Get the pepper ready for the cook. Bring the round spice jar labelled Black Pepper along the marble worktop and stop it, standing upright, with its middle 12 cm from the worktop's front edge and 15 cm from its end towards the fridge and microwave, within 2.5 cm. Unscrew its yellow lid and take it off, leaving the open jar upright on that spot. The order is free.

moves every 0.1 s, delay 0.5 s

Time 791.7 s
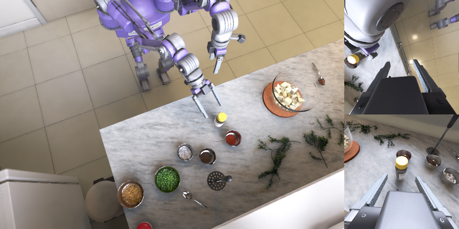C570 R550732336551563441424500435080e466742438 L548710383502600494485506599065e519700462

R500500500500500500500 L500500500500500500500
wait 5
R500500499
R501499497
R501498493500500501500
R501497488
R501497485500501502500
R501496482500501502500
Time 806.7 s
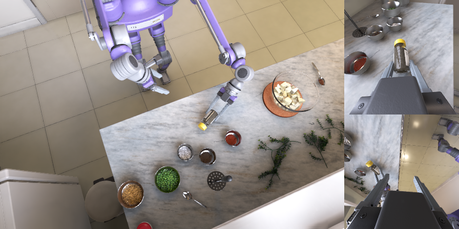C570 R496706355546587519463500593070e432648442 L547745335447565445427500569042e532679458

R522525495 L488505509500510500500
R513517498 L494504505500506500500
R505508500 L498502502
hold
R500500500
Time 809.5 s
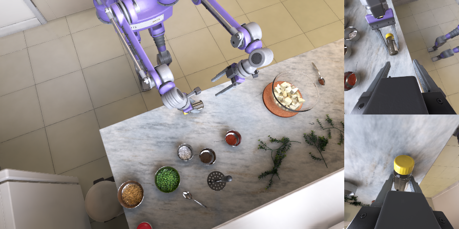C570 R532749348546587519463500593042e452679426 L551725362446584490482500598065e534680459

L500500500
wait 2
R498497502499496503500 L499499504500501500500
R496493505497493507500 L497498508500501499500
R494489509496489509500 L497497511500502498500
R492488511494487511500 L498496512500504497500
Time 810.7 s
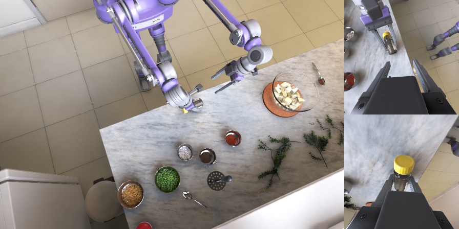C570 R530747350538591520454500589042e453679427 L550724365447585491484500599065e532673461

R496496502490486510500 L503493507500510494500
R496497501490486509500 L503493506500510493500
R496498501490486508500 L503493506500511493500
R497498501489486508500 L503493505499511493500
R497498500488486507500 L503494505499511492500
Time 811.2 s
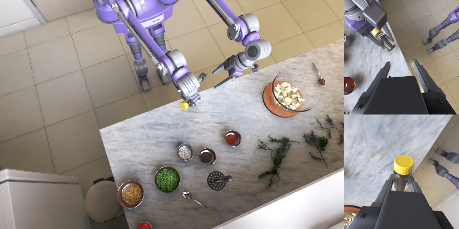C570 R527742354514598513433500574042e458677431 L550721370454589498497500600065e530669463

R498499500488486507500 L503495505498512492500
R497499500489486506500 L502496503498512493500
R498498499488486505500 L503497502498511493500
R499498499488486504500 L502498501498511492500
R499498499487486504500 L499499499497511493500
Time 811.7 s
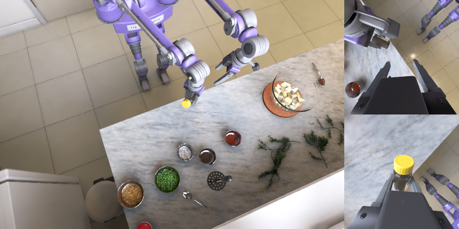C570 R525741355497600496416500555042e460670437 L552717373465594505516500599065e528668462

R499498499487486504500 L496500497497511493500
R500498499487486503500 L491501494497511494500
R501498499487486502500 L486500491497510494500
R501498499487486501500 L482500489497509495500
R500498499487487500500 L480500488497509495500
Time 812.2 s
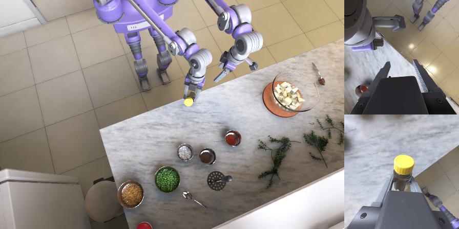C570 R524740354491596472405500531042e458659445 L553715375480598508536500593065e524662464

R501499499487487500500 L479500487497508496500
R502499499487486499500 L478500486497506496500
R502500499487486499500 L480500487497505497500
R502502499487486498500 L481500488498505498500
R502503499487486497500 L482501489499503499500
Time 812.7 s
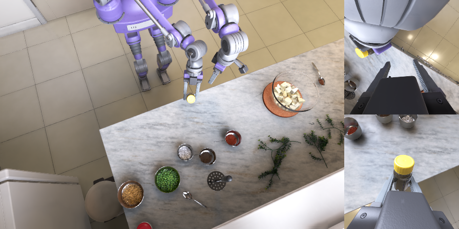C570 R524739354497586449400500505042e454650452 L548715371492600505554500584065e518657466

R503504499487486496500 L483503488499502499500
R503504499488486496500 L483506487
R503504500489486496500 L483507487
R502503500491489496500 L484507488
R502502500493493497500 L486507490
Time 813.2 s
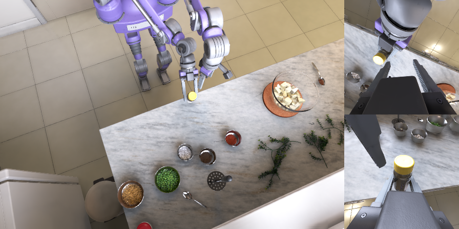C570 R525739353514571431402500480042e450645456 L537715365499600501563500577065e512657465

R501501500496496498500 L490506492
L493504495
R500500500
hold
L500500500
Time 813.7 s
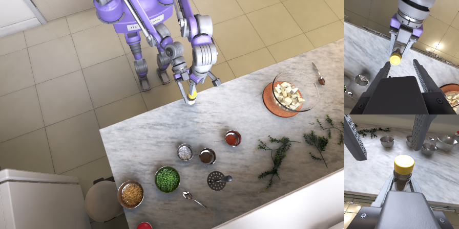C570 R526741353537553424410500457042e449645454 L528718358500600500565500576065e509662460

hold
L500501500
L501505499
L502510499
L502514499
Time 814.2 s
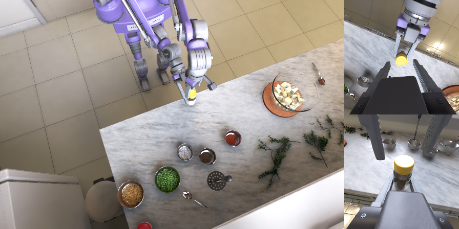C570 R526742353540550423411500454042e449646453 L525720356500600500565500576065e508665458

L501514500
L500510500
L500506500500500500460
L500504500500500500460
L500503500500500500460
L500501500500500500460
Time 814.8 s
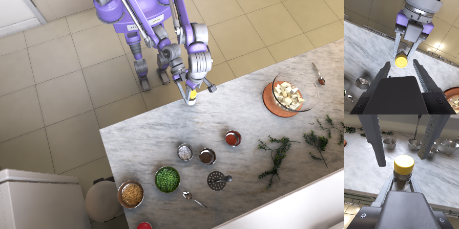C570 R526742353540550423411500454042e449646453 L525724355500600500565500576065e508665458

L499500500500500500460
L500500501500500500490
L500500501500500500490
L500500500500500500490
hold
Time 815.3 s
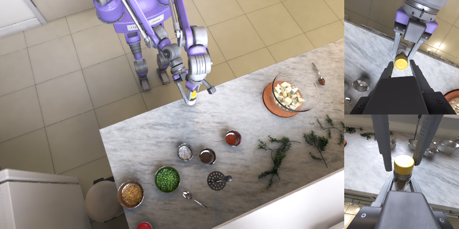C570 R527742353540550423411500454042e449646453 L525727355500600500565500576039e508665458

hold
hold
L500500501500488500500
L500500501500475500500
L500500500500460500500
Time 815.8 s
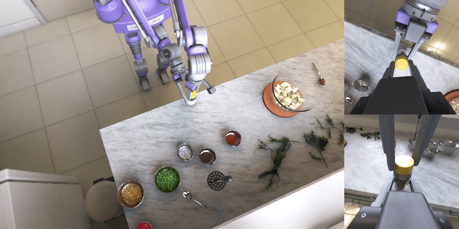C570 R526742353540550423411500454042e449646453 L525727355500600500565501576038e508664458

L500500500501449500500
L500500500501445500500
L500499500500444500500
L500499501500444500500
L500500500500444500500
L500500500500444500500
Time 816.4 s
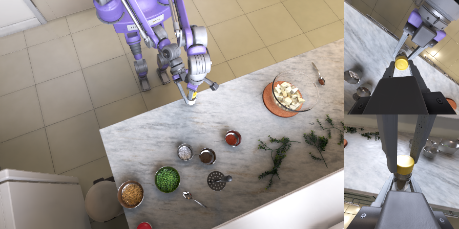C570 R526742353541550423412500453042e449646453 L525727355500600499537501593038e508664458

L500500500500444500500
L500499500500445500500
L500499500500445500500
L500499499500444500500
L500500499500444500500
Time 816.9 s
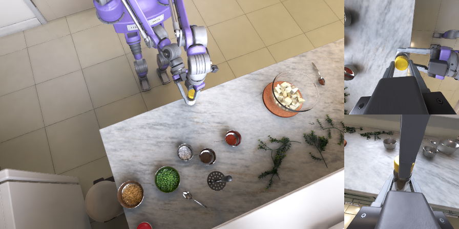C570 R526742353540550423411500454042e449646453 L525727355500600500440500580038e508664458

L501500499500444500500
L501499500499444500500
L501499500499444500500
L501499500500444500500
L501499500500444500500
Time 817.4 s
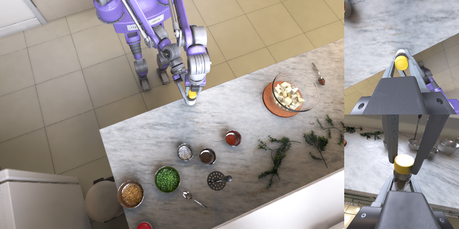C570 R527742353540550423411500454042e449646453 L525727355500600500400500492038e508665458

L501499500499444500500
L501499500499444500500
L501499500500444500500
L502499500500444500500
L502499500500444500500
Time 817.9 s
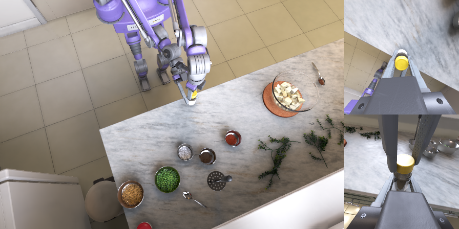C570 R527742353540550423412500453042e449646453 L525727355500600501455500411038e508665458

L501499500500444500500
L501498501500447499500
L501495501500459499500
L501493501500474500500
L500495500500487500500
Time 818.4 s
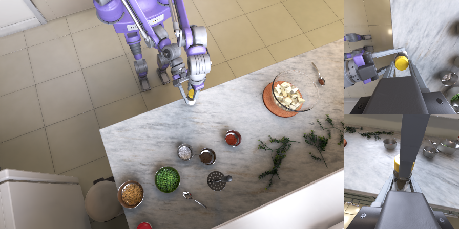C570 R527742353540550423412499453042e449646453 L525726355500600500552500415038e508665458

L501498500
hold
hold
L500491501
R498500499 L501485501
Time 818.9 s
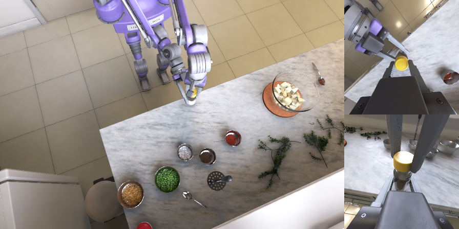C570 R527742353540550423411500453042e449646453 L525725355500600500598500479038e508665458

R493500495500501499500 L505488501
R485500489500502500500 L509498500
R474499480500503500500 L514506499
R465499473500503500500 L517512500
R459500468500504500500 L515517500
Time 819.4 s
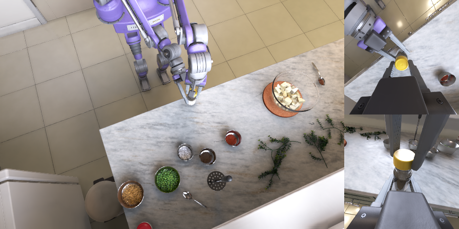C570 R527742353540550423411500454042e449646453 L525723355500600500599500483038e508665458

R456500467500505500500 L512519500
R456499467500505500500 L509521500
R456499467500505500500 L508521500
R456500467500505500500 L506522500
R456500467499505500500 L504522500
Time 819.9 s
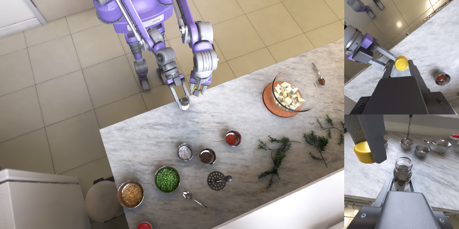C570 R516742345538550422410500457042e445646451 L531723355500600500599500483038e510667457

R456499467499505500500 L503523501
R457500467500505500500 L502523501
R458500469500504500500 L502522500
R461501471500504501500 L501520499
R466502474500504500500 L501518500
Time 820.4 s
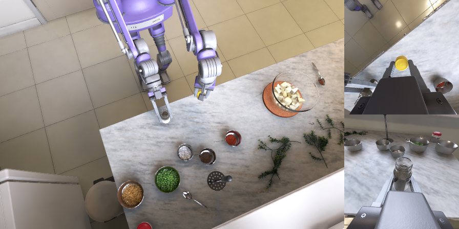C570 R493742327531550419406501465042e438647445 L536734355500600500598500483038e512668457

R472503479500503500500 L500515500
R481504486500502500500 L500510500
R489505493 L500506500
R496503497499501500500
L500501501
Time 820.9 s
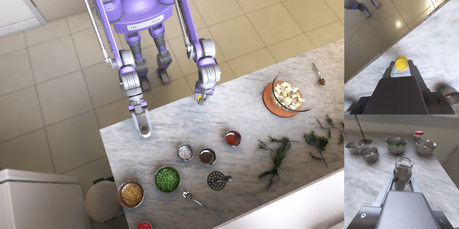C570 R471742310524550417404500472042e432651438 L537746355500600500598500483038e513669456

hold
hold
R500501500501500500520 L500500499500500500518
hold
hold
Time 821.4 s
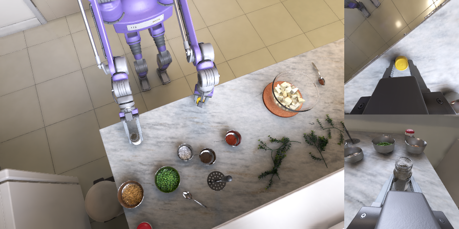C570 R461744304521550416403500476042e429654434 L537751355500600500598500483038e513670455

hold
hold
hold
R500499502500500500518 L500499500
R498495508 L500491501
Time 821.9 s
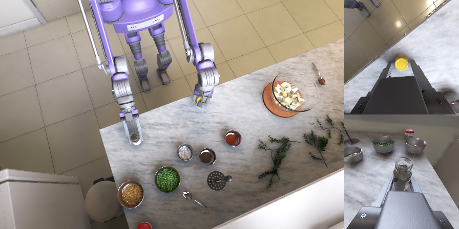C570 R461744303521550416403500476043e430654434 L537751355500600500598500483056e513670455

R496490517 L500480501500500500524
R493483528 L501468504
R491479536 L503460507
R490477539 L505457510
R490477538 L505459512
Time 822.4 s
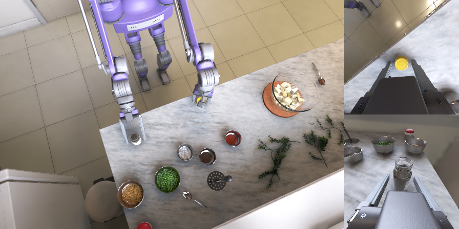C570 R461744304521550416403500476076e429654434 L537751355500600500598500483056e513670455

R492481531 L505467512
R494487523 L504477510
R497494511 L503489505
R499498503 L501496501
hold
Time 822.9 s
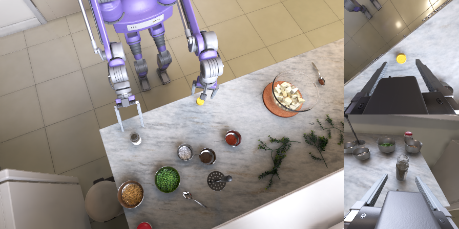C570 R458735319521550416403500476080e427642447 L538734358500600500598500483080e513665459

hold
hold
hold
hold
hold
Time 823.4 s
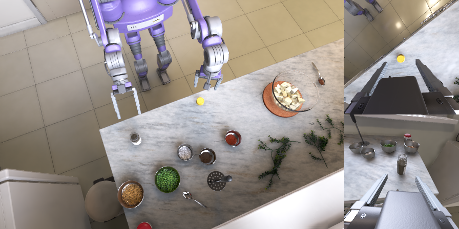C570 R455729329521550416403500476080e424636457 L540723362500600500598500483080e513660463

hold
hold
hold
hold
hold
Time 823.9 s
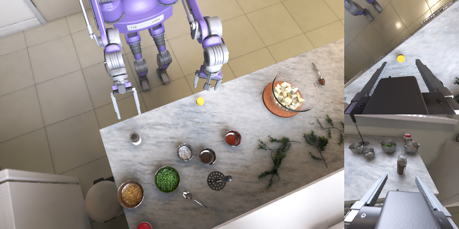C570 R455729329521550416403500476080e424636457 L540723362500600500598500483080e513660463

hold
hold
hold
hold
hold
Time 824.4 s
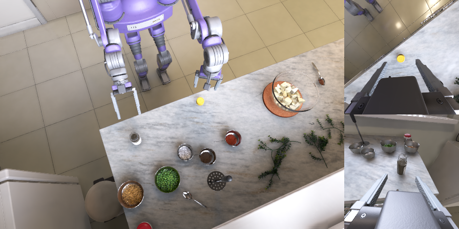C570 R455729329521550416403500476080e424636457 L540723362500600500598500483080e513660463

done
